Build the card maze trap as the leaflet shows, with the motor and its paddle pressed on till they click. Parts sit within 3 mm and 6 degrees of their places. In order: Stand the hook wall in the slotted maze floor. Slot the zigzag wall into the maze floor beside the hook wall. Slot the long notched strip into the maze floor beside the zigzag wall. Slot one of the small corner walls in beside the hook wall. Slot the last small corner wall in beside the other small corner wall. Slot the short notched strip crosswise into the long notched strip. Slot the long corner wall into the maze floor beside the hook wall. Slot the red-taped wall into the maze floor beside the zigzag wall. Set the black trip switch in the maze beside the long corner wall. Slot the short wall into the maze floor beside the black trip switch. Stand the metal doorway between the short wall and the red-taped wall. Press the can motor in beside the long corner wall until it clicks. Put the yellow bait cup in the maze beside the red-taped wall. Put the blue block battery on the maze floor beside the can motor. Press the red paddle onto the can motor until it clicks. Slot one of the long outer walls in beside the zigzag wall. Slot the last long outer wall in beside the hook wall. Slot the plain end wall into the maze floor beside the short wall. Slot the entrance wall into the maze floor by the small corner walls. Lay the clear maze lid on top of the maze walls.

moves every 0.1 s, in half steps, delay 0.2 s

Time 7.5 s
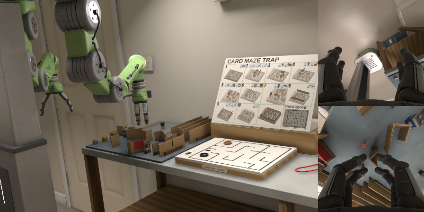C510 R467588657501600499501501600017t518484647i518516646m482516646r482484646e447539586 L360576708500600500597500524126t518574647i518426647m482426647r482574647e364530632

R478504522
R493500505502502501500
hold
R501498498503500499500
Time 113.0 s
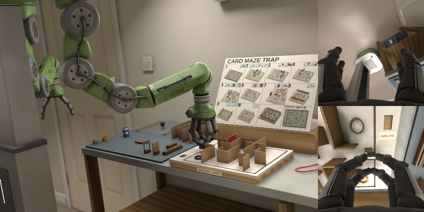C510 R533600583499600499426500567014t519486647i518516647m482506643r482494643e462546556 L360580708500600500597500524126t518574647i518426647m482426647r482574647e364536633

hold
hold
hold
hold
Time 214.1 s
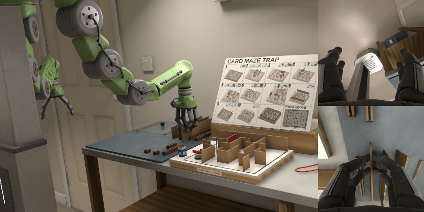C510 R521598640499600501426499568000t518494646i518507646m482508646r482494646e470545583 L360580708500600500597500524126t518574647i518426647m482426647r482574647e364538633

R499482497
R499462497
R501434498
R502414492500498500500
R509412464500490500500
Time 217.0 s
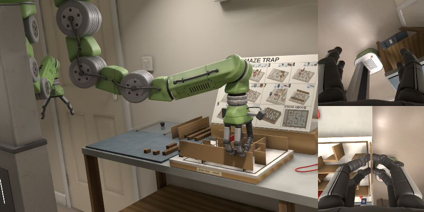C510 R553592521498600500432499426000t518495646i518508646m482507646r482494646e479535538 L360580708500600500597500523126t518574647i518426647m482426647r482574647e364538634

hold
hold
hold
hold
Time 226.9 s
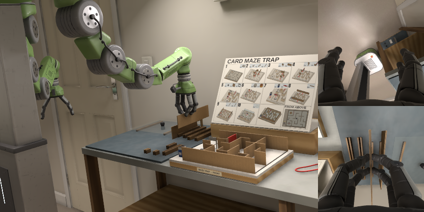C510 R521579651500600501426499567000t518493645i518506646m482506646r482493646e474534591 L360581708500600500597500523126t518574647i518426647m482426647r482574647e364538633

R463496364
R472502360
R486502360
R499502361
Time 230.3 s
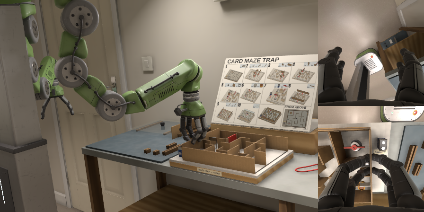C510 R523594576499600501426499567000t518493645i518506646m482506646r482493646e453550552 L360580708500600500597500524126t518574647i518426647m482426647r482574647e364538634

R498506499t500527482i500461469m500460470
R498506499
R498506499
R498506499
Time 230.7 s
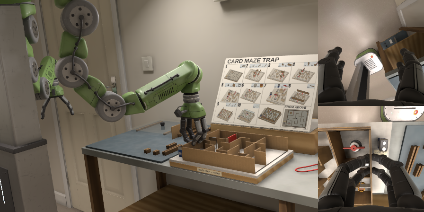C510 R523595576500600501426499567000t518493645i518506645m482506646r482493646e452551552 L360580708500600500597500524126t518574647i518426647m482426647r482574647e364538634

R498506499
hold
hold
hold
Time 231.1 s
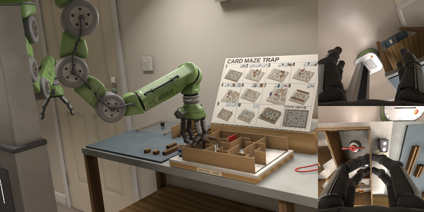C510 R523596577500600501426499567000t518493645i518506645m482506646r482493646e452551552 L360580708500600500597500524126t518574647i518426647m482426647r482574647e364538634

Rt500517491i500474484m500473484r500527484
Rt500503499i500495498m500495498r500505498
Rt500499500i500501500m500501500r500499500
Rt500499500i500501500m500501500r500499500
Rt500498500i500501500m500501500r500499500
R499504497t500498500i500502500m500502500r500498500
Rt500493500i500507500m500508500r500493500
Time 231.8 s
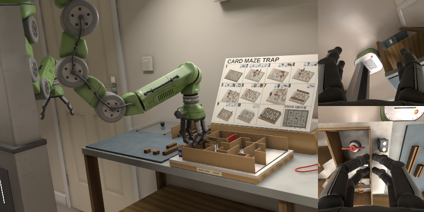C510 R523596577500600501426499567003t518490646i518509646m482509647r482490646e452551552 L360580708500600500597500524126t518574647i518426647m482426647r482574647e364538634

Rt500493500i500508500m500508500r500492500
Rt500496500i500506500m500506500r500494500
Rt500499501r500498500
Rt500500501
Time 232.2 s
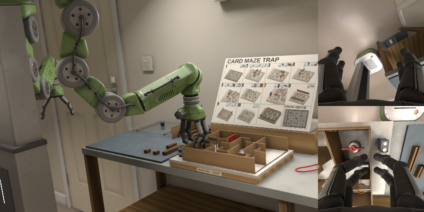C510 R523597576500600501426499567016t518484646i518516646m482516647r482484646e452551552 L360580708500600500597500524126t518574647i518426647m482426647r482574647e364538634

hold
R498490499
R498468499
R498450511
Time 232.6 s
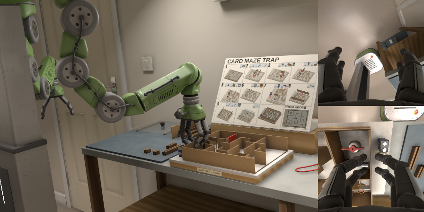C510 R523595576500600501426499567017t518484647i518516646m482517647r482484646e452551552 L360580708500600500597500524126t518574647i518426647m482426647r482574647e364538634

R497450537
R495462569
R493480597
R492492615
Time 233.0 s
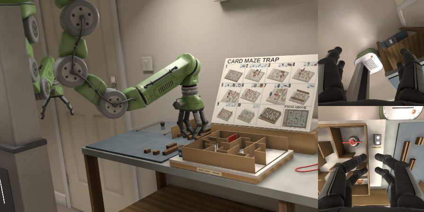C510 R522587584500600501426499567017t518484647i518516646m482517647r482484646e455547554 L360580708500600500597500524126t518574647i518426647m482426647r482574647e364538634

R489496623
R488498625502500501500
R488498625
R490498626
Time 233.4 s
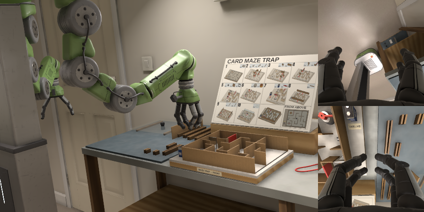C510 R521586610499600500426500567017t518484647i518516646m482517647r482484646e462546565 L360580708500600500597500523126t518574647i518426647m482426647r482574647e364538634

R489498627
R489498627
R489498627
R489502623
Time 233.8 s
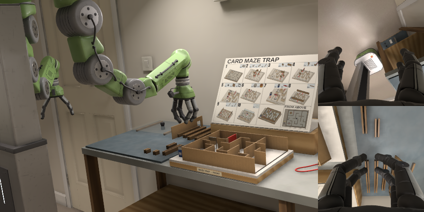C510 R518586640499600499426499567017t518484647i518517646m482517647r482484646e469542581 L360580708500600500597500524126t518574647i518426647m482426647r482574647e364538633

R490510614
R493520593
R495530557
R498532524
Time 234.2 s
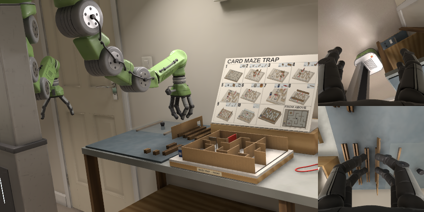C510 R516589662499600499426500567017t518484647i518517646m482517647r482484646e473532598 L360580708500600500597500524126t518574647i518426647m482426647r482574647e364538633

R500520504
hold
hold
hold
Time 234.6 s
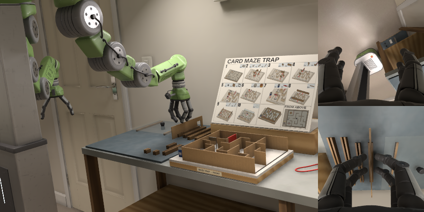C510 R516593664499600500426499567017t518484647i518517646m482517647r482484646e473531600 L360580708500600500597500524126t518574647i518426647m482426647r482574647e364538633

hold
R501512498t500505500i500497501m500495500r500504501
R501524498500502500500i500496501
R499526497t500505500m500495500r500505500
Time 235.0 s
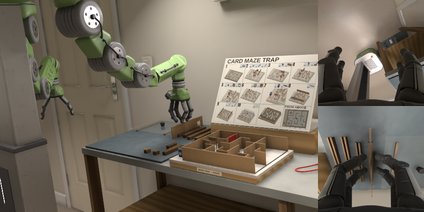C510 R516594664499600501426499567016t518485647i518516646m482516647r482484647e473531600 L360580708500600500597500524126t518574647i518426647m482426647r482574647e364538633

R499520497t500505500i500494500m500495500r500506500
Rt500505500i500494500m500495500r500506500
R499502497t500505500i500494500m500495500r500506500
Rt500501500i500494500m500499500r500506500
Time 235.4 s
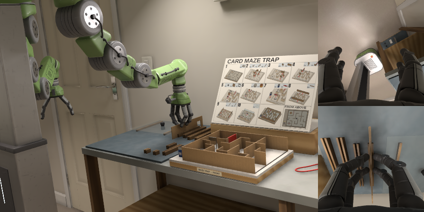C510 R516598664499600500427499568002t518492647i518510647m482510647r482491647e474532600 L360580708500600500597500524126t518574647i518426647m482426647r482574647e364538633

Rt500507496i500490495m500490495r500510495
Rt500519489i500473484m500473484r500526484
Rt500529481i500461470m500461471r500539470
Rt500530480i500459468m500459469r500541468
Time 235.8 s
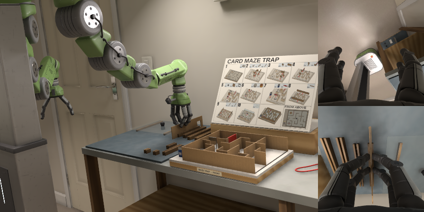C510 R516599664499600501427499568000t518493646i518508647m482508646r482493647e474532600 L360580708500600500597500524126t518574647i518426647m482426647r482574647e364538633

Rr500540469
hold
Rm500460470
R499488497
R499472497
R499446497
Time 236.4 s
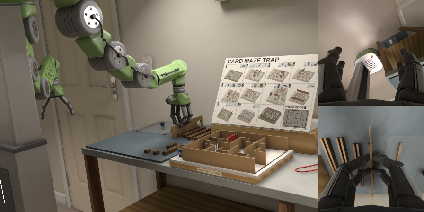C510 R516598664499600501427499568000t518494646i518507646m482507646r482494646e473532600 L360580708500600500597500524126t518574647i518426647m482426647r482574647e364538633

R500420496
R482410487
R451418469
R416444450
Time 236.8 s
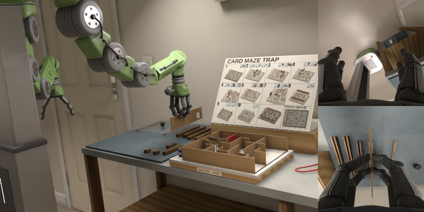C510 R514581663500600501427499568000t518494646i518507646m482507646r482494646e473531599 L360580708500600500597500524126t518574647i518426647m482426647r482574647e364538633

R394472435
R397494418
R418500398
R461502383
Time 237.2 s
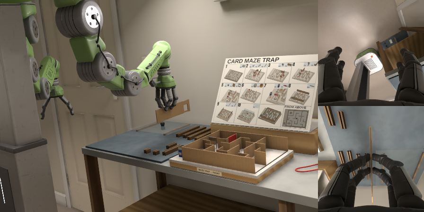C510 R494576649500600502427499568000t518494646i518507646m482507646r482494646e460539586 L360580708500600500597500524126t518574647i518426647m482426647r482574647e364538633

R512502375
R553502378
R576502384
R586502390
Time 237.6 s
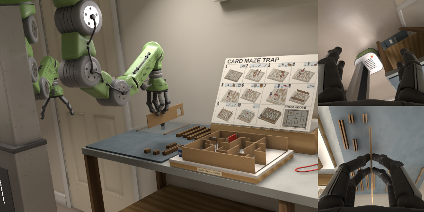C510 R495575627500600502427498568000t518494646i518507646m482507646r482494646e453542568 L360580708500600500597500524126t518574647i518426647m482426647r482574647e364538634

R588502391
R587502393
R587500393
R588500391
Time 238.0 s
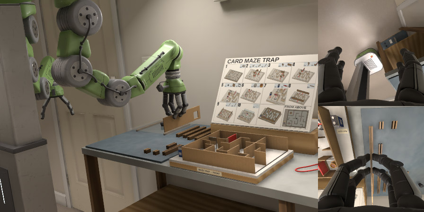C510 R516576602499600502427498568000t518494646i518507646m482507646r482494646e456540561 L360580708500600500597500524126t518574647i518426647m482426647r482574647e364538634

R588500391
R588500391
R589500389498498499500
R589500389
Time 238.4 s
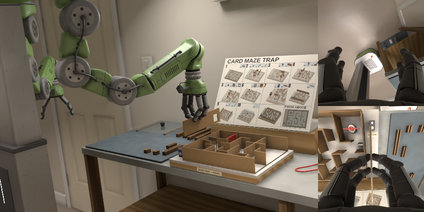C510 R534576580498600501427498568000t518494646i518507646m482507646r482494646e464538557 L360580708500600500597500524126t518574647i518426647m482426647r482574647e364538634

R589500389
R588500391
R589498389
R589498389
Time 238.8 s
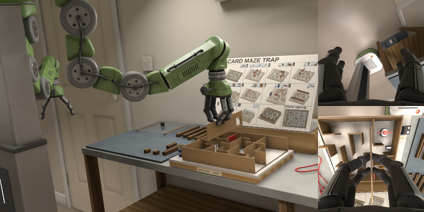C510 R550576561498600501426497567000t518494646i518507646m482507646r482494646e478535551 L360580708500600500597500524126t518574647i518426647m482426647r482574647e364538634

R588498391
R587504393
R584514394
R564536417
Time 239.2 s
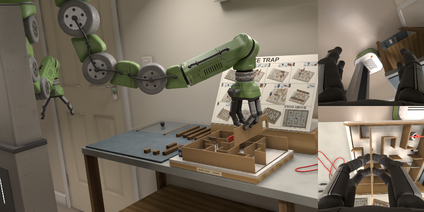C510 R569577539497600501426497567000t518494646i518507646m482507646r482494646e495528543 L360580708500600500597500524126t518574647i518426647m482426647r482574647e364538634

R532562456
R508570486
R499554497
R497530501
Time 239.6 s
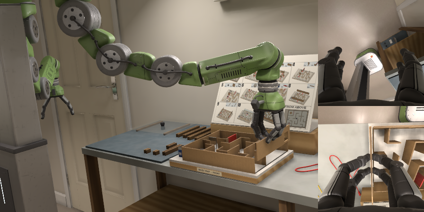C510 R578588528497600501426497567000t518494646i518507646m482507646r482494646e503525538 L361580707500600500597500524126t518574647i518426647m482426647r482574647e364538634

R496512500
hold
hold
R498498499
